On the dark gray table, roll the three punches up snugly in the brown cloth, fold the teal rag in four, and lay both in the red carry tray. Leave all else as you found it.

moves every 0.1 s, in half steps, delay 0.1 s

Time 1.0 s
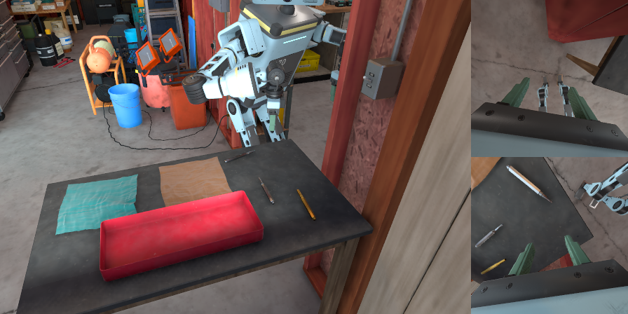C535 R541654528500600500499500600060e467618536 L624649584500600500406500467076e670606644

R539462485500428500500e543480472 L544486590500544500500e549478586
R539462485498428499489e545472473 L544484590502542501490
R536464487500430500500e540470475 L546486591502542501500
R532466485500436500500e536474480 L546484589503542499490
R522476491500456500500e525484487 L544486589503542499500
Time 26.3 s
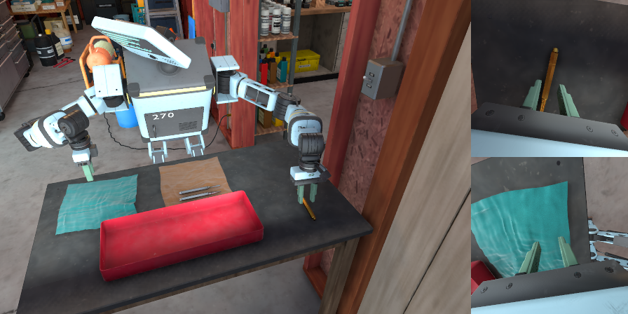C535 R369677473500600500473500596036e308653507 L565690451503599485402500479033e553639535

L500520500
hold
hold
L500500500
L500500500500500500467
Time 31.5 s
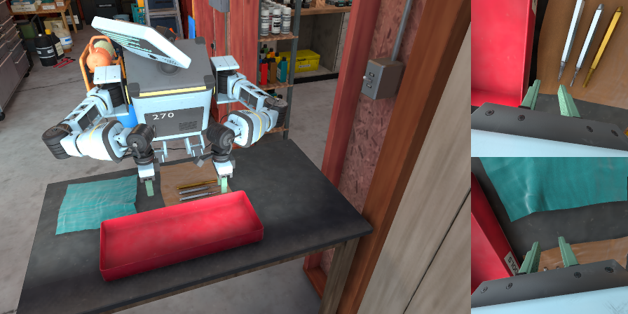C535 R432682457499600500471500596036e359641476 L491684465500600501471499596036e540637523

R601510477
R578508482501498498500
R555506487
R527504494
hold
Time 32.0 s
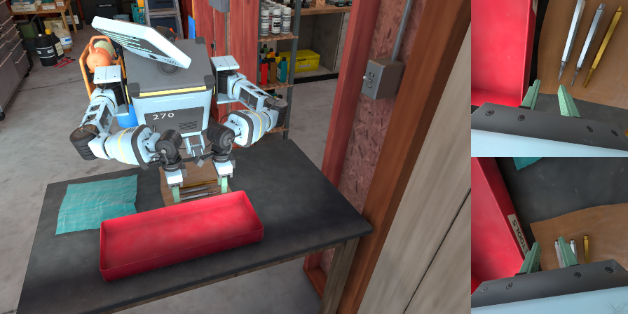C535 R450684452499600500470500595036e378641475 L491684465500600500471500596036e540637523

hold
hold
R501500498
R498506493 L505508497500500500497
R492520485 L516522495500500500497
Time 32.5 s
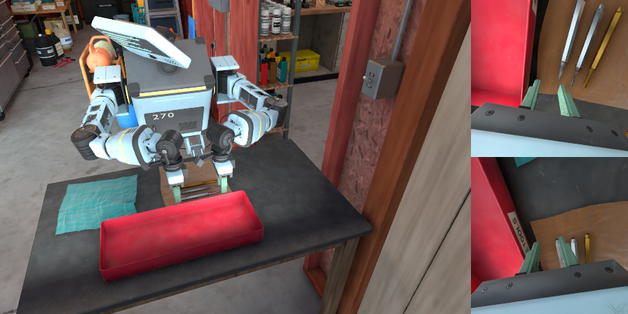C535 R450685452500600500470500596036e378641476 L491685465500600500471500596034e540638523

R488532479502500501497 L521532494
R490534480 L518534496502500501500
R494532487 L512532496
R497530495 L505530497
R499522497 L502522501
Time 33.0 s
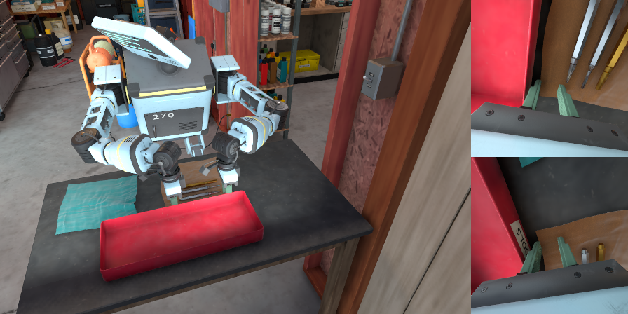C535 R447693448500600501470499596033e377645476 L495694463500600501471499596033e541642525

R500510500 L500510500
hold
hold
R497508503502500501492 L499506502500500500492
R496506505502500501490 L498506506500500500490
R497506508502500501490e496496499 L497506508502500501490
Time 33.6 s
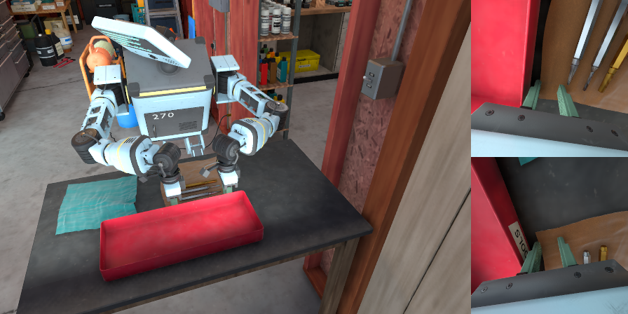C535 R447693448500600500470500596025e376646476 L495694464500600500471500596024e541643525

R497506509501500503490 L497506508502500501490
R497506509 L497506508
R496506507502500501495 L497506509502500501495
R495506509 L497506509
R495506509 L499506508
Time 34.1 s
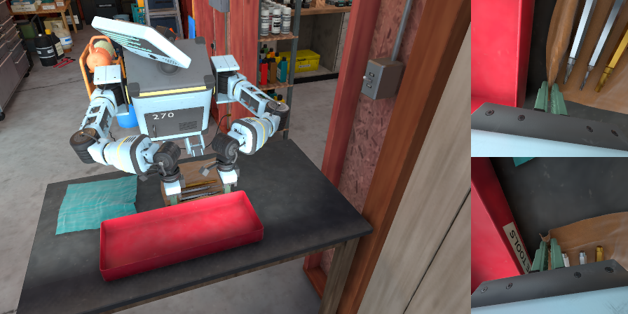C535 R447693450500600501470500596007e375645476 L494694466499600501471499596007e542643526

hold
hold
hold
R499506502501500503497 L499506502501500498497
hold
hold
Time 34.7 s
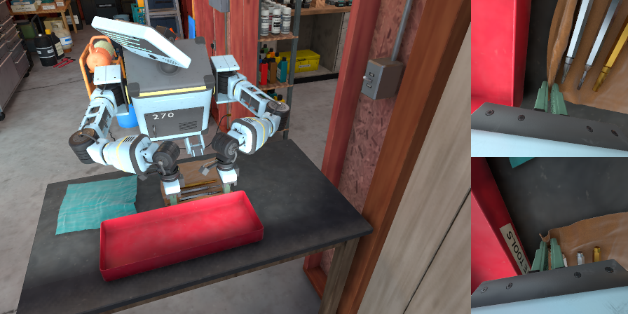C535 R447693451500600501470499595002e375645476 L494694466500600501471499596002e542643526

L502506501
R497500503 L501500504502500501500
R494486513504500501500 L497486514504500501500e506486502
R490472524506500502500 L494470525506500502500
R487464534508500503500 L490462535508500503500
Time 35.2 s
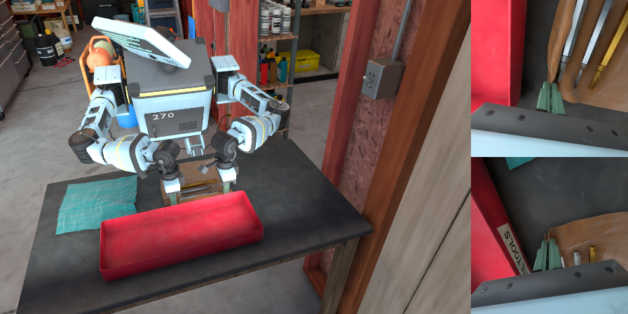C535 R446690454499600503470497595002e374644476 L493691469499600503471497596002e543641526

R483470545511502506500 L487470546511500504500
R477480556515500507500e482486498 L483480558516500503500
R475492563517500506500e478482497 L480492565518500504500
R478504560515500505500e479494499 L482504561517500506500
R481516551513500506500 L485516552513500504500
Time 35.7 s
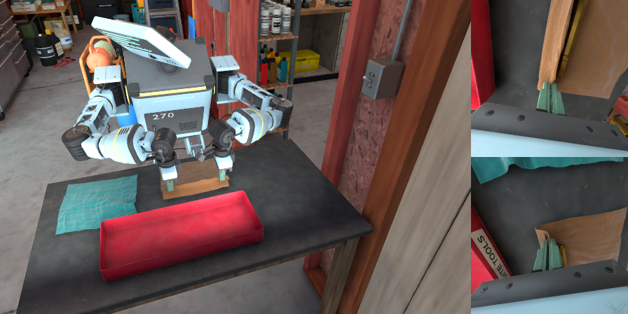C535 R441686468496599515471484594002e369642475 L488687484495599515471484594002e546641529

R485524539511500506500 L489524540510500501500
R489522528 L492522529508500501500
R493512515504500501500 L497512516
L501504504502500501500
R496502499 L502502501
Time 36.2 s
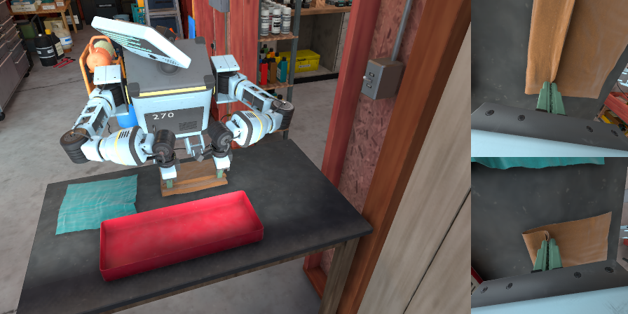C535 R439690475494598521471479593002e368645476 L486690491493598520471478593002e547644530

hold
R498502499499500502518 L502502501500500500518
hold
hold
hold
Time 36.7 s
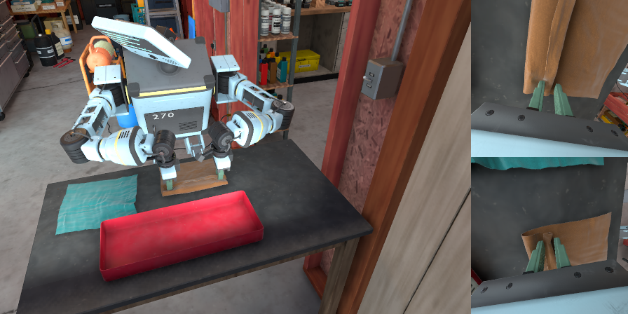C535 R439690475493598521471478593020e368645476 L487691491493598521471478593020e547644530

R500494500 L498492499
R499476504e495470496 L499476504
R495464515498500499503e491456495 L493464515498500499503
R489468539494500498500e480468497 L484468537494500498500
R485482563489500496505 L474480559489500494506
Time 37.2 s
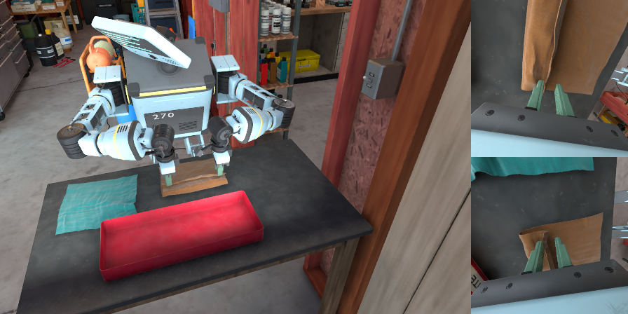C535 R438684479494598518471481594023e365638475 L485685495494598519471480594023e548641531

R482494580485500495500 L468494576485500495500
R479500588484500492506 L463502585483500494505e511496510
R478502590484500492500 L463504585483500494500e505496504
R482502580485500495500 L466502577485500495500e496496494
R485502563489500496500 L475504561491500497500
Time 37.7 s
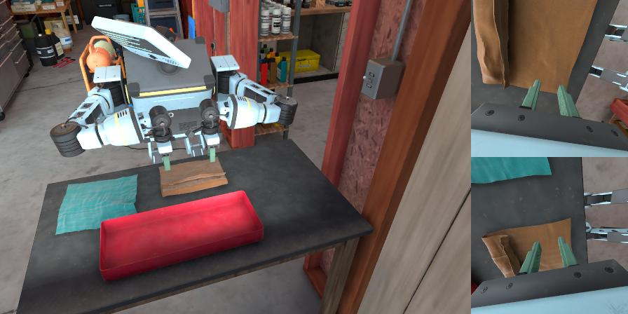C535 R433683502499600503470497595034e362638475 L476684516499600503470497595034e550640532

R490504541494500498500 L485504537494500498500
R496502518498500499500 L493500515
hold
L500500500
hold
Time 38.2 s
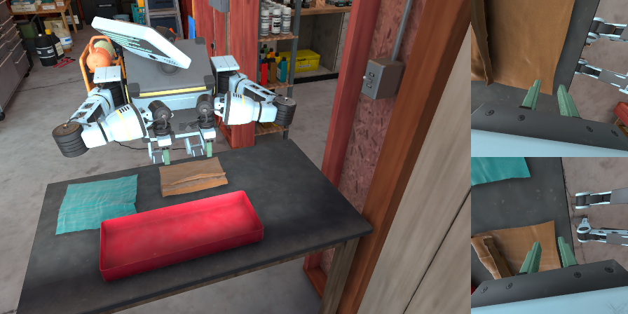C535 R432684507500600500471500596034e363638475 L474684521500600500470500595034e549640531

R500506500 L500506500
R499520502496500499500 L501522498496500499500
R499532502494500498500 L501534496494500498500
R499534502496500499500 L501534498496500499500
R499532502498500499500 L501530498496500499500
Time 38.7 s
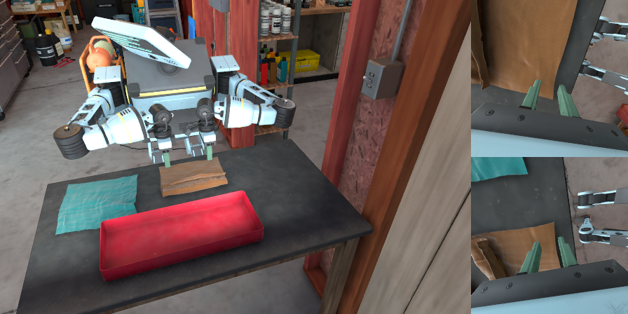C535 R432690508501600497471503596034e363641475 L474690521501600497470503595034e549644532

R499528502498500499500 L501528498
R499522502 L498522499
L500512500
R500508500500500500503 L500508500500500500503
R500508500500500500503 L500508500500500500503
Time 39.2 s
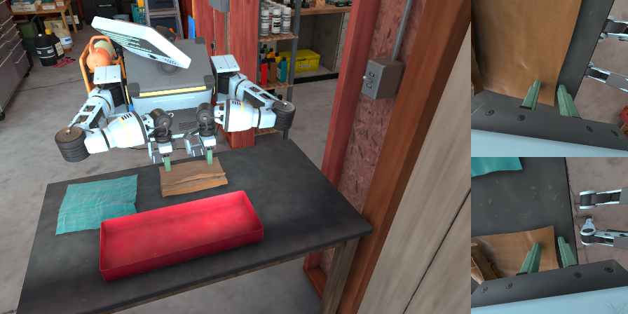C535 R432693507501600496471504596037e363643476 L474694520501600496470504595036e549646532

hold
hold
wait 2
R501508498500500500492 L500508500500500500492
R501506496500500500485 L501506496500500500485
R504506487 L504506489
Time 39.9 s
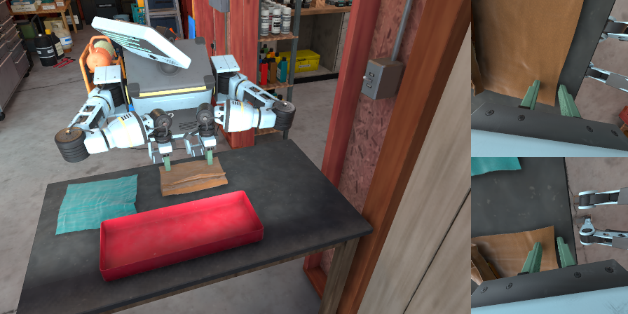C535 R432693508501600497470503595023e363644476 L474694521501600497470503595026e549646532

R505506485497500501490 L504506487500500500490
R506506483497502501490e501490498 L504506487498500499490
R503506491500500500497e498492499 L503506492500500500497
R503506491500500500500e497502501 L503506491
R501506492 L503506491
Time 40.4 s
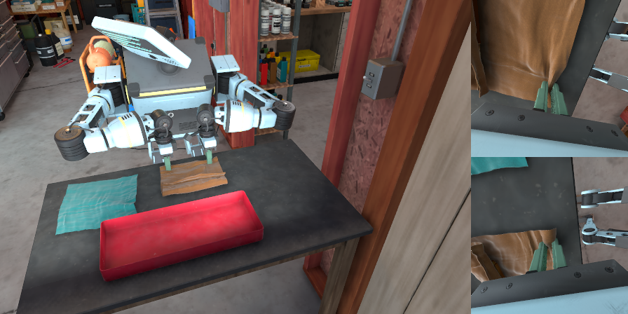C535 R433693505502600496470504595008e363642476 L474694518501600496470504595008e549646533

hold
hold
hold
hold
hold
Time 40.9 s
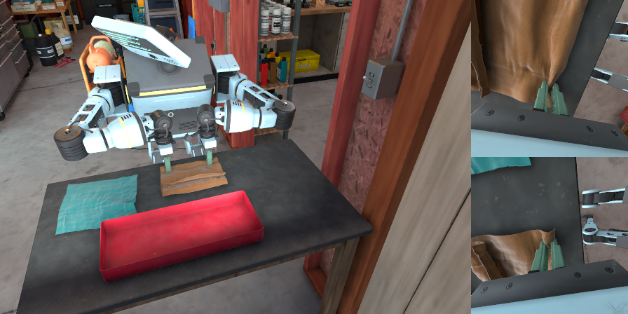C535 R433693505502600496470504595008e362642476 L474694517501600496471504595008e549645533

R501506498500500500497 L503506497500500500497
hold
hold
hold
R499506497
R501494490 L505492491
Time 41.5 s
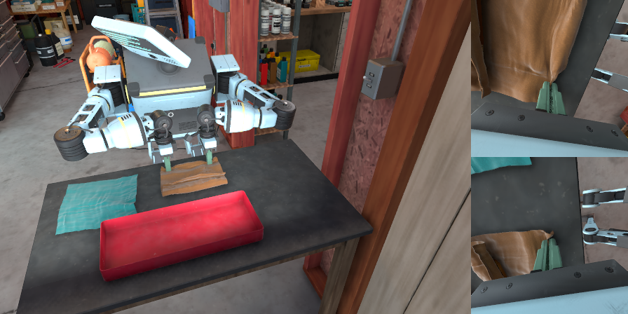C535 R433693505502600496470505595002e362642476 L475694517501600496471504596003e550645533

R504476480497500501500 L509472480498500499500
R509454472496500501500 L510450470494500498497
R511440468494500498500 L512436464494500498500
R513438462494500498500 L515436456494500498500
R513442454494502498500 L518442447495500496507
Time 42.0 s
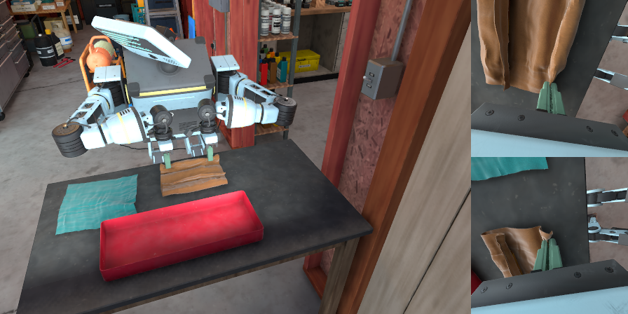C535 R435683498503600493470508595002e363635475 L477683510502600493471507595002e550638532

R519450443496500499500 L522454434495500496500
R523460430496500501500 L525466418494500498500e496476494
R526474422496500501500e509478499 L528478410494500498500e496480494
R530484417494500498500e511486499 L530486409494500498500
R531490413e517492499 L530496411494500498500
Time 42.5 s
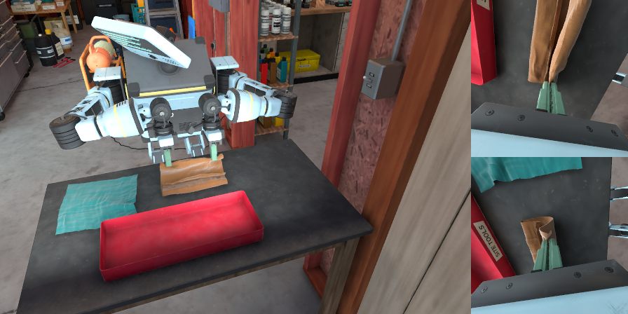C535 R441672480503599489471512595002e365629475 L483673489504599489471512595002e548632530

R529496413496500499500e517496499 L528508417494500498500
R527506420496500499500 L522524427
R524518434496500499500 L517538442
R520532446 L514546452
R517542455 L512550458
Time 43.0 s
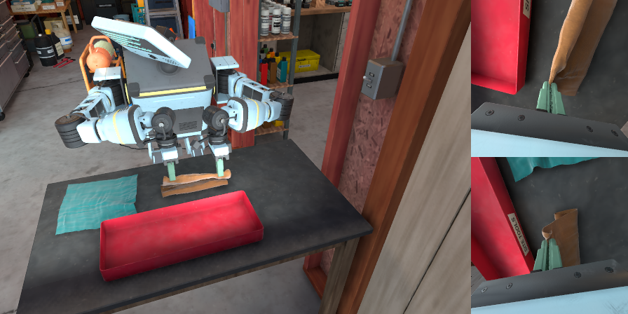C535 R447673459504599486471514595002e370630475 L490678470505599486471514595002e544635527

R515548461 L512548464
R512550464 L510544470
R511544468 L505528478
R509538472
R506524481
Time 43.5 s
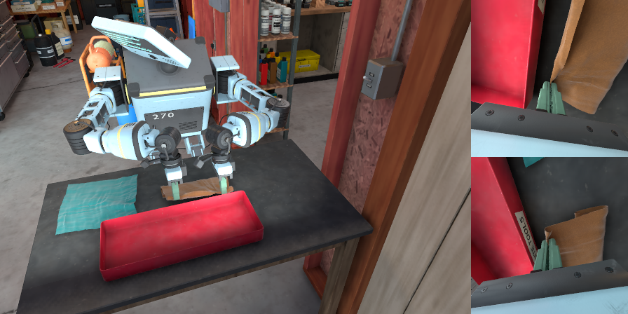C535 R450686449504599486471515595002e374637475 L492688462505599486471515595002e542639525

L502500501
hold
hold
R500502500500500500518 L500500500500500500518
hold
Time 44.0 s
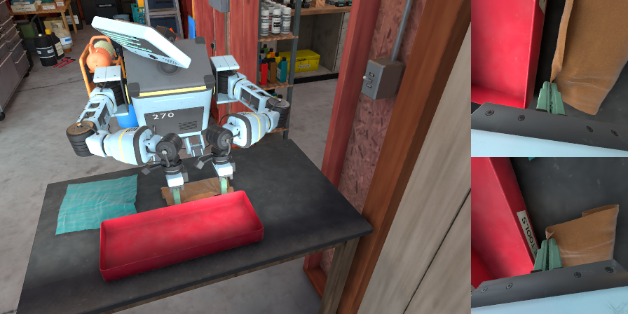C535 R451688447504599486471515594002e375637475 L492688462505599486471515595004e542639525

hold
hold
R500498500
R500486500 L497486501
R500468500e498476499 L495468503500500500512
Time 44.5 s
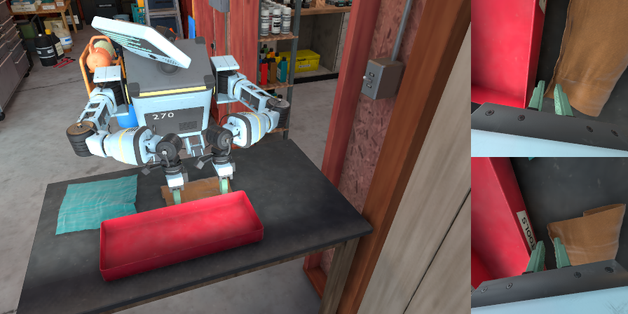C535 R451687447504599486471515595020e375637475 L492687462505599486471515595020e542639525

R482456504502500501503 L479460512502500501500
R460450508504500501506 L458468524506500502525
R430462513506500502500 L439480532509500503500
R410480516508500503504 L429492537511500504516e468492477
R399492519511500504500 L425500540511500504500
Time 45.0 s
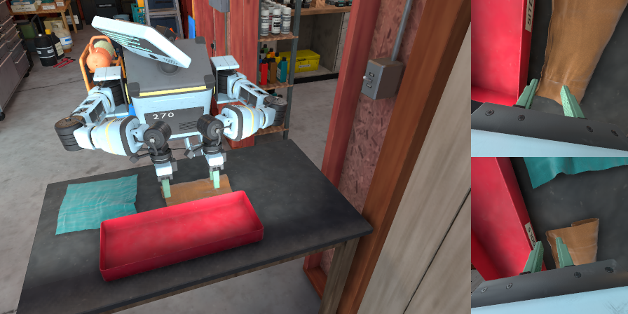C535 R437677450503599489471511595030e362632475 L480680469503600492471509595061e537635522

R396492520511500504504 L425502540511500504509
R399492519509500503500e409494520 L435500535511500504500
R406494517509500503500 L449500527508500503500
R425494515509500503500 L470500515504500501500
R446496511
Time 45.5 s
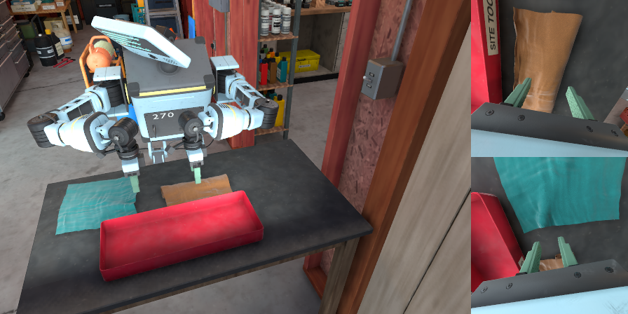C535 R412675455501600498471502596034e340632481 L464680477501600499471501596070e529636517

R471496505503500503500 L500500500
R489498501
hold
hold
L501518496
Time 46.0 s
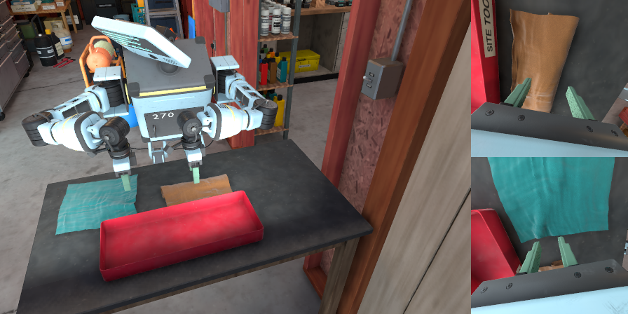C535 R408674456500600500470500596034e337631482 L464680477500600500471501596070e529636517

L503538492
L503546492
L501542496
L500540500
L500536500500500500482
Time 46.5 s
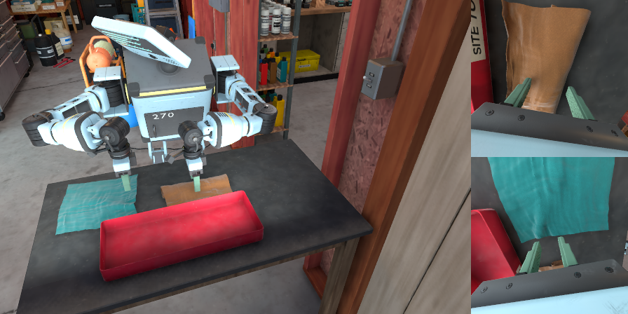C535 R408674456500600500471500596034e337631482 L465691476500600500471500596070e529642518

L500524500
L500510500
hold
hold
L500502500500500500496
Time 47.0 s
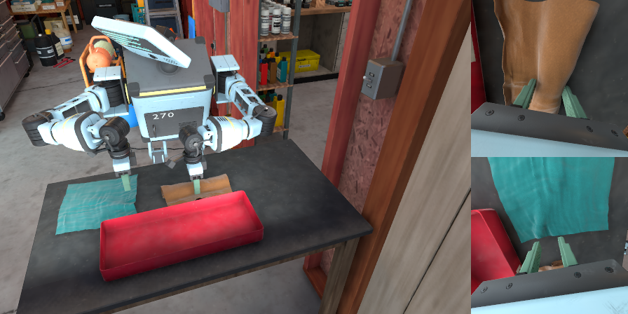C535 R408674456500600500471500596034e337631482 L465694476500600500471500596052e529644518

hold
L500502500500500500496
hold
L500502500502500501496
hold
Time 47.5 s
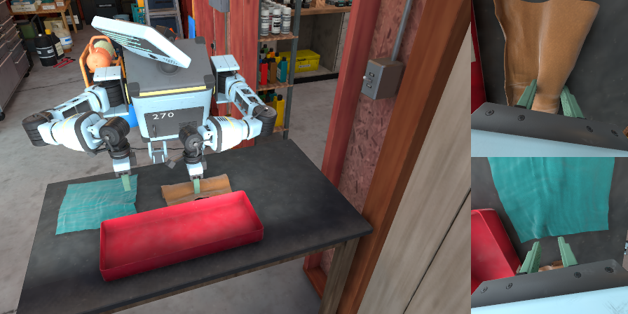C535 R408674456500600500470500596034e337631482 L465694476500600500471500596042e529644518

L500502500500500500496
hold
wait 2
L500498500
L499480504
L497456508
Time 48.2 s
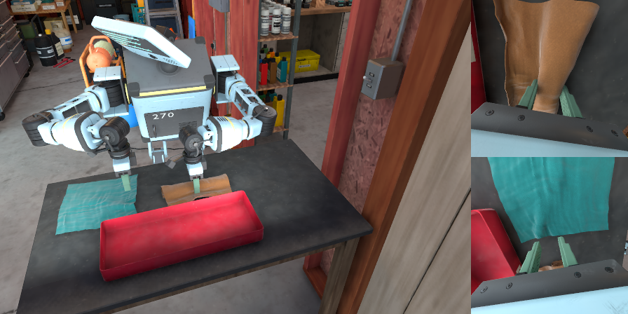C535 R408674456500600500471500596034e337631482 L465694476500600500471500596042e529643518

L497436509e503462497
L497430508e501458496
L504454489e499474497
L511488468e491492495
L515516454e489506494
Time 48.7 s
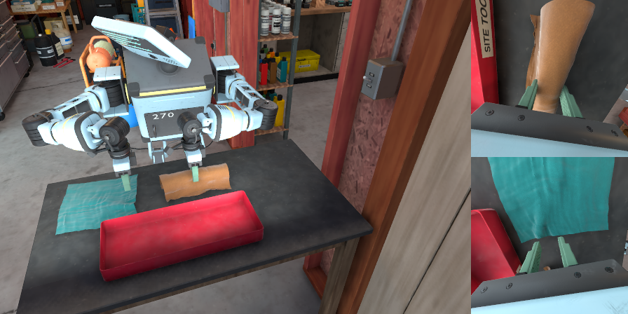C535 R408674456500600500471500596034e337631482 L465681476500600500471500596042e528637517

L514532452e485512493
L513538454e487514496
L513534460e487514496
L511532468e489514496
L506526475e491510497
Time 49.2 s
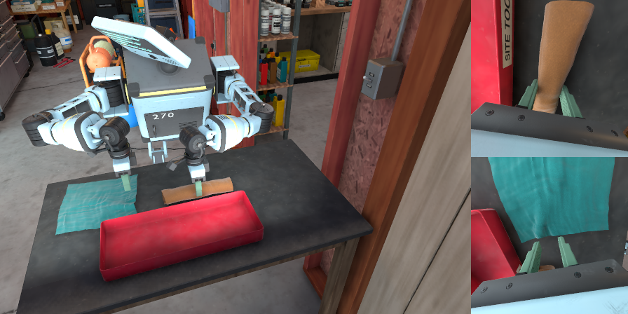C535 R408674456500600500471500596034e337632482 L469690464500600500471500596042e525641515

L504514487e494506498
hold
hold
hold
R501502522 L500500500500500500514
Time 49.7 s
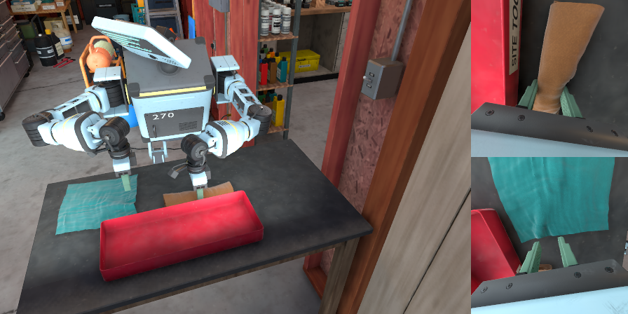C535 R408674456500600500470500596034e337632482 L469693461500600500471500596042e524641515

R502502545 L500498500
R504500571500502500500 L499478502
R506500590e490494505 L499456502
R506502601500502500500 L499436504
R508502604 L498428512500500500496
